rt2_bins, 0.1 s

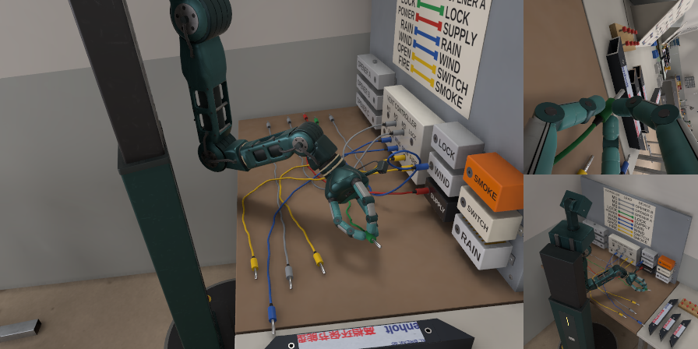R 283 -362 87, -5 -92 -40, -77 -22 60, 12, tips 0 -16 152, 9 5 150, -14 8 152. Base. Camera -55 -872 605, 21 83 -52, 94 -31 -11

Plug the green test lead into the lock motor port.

0 131 132 134 123 138 137 255 128 128 128 128 128 128 128 128 128 128 128 128
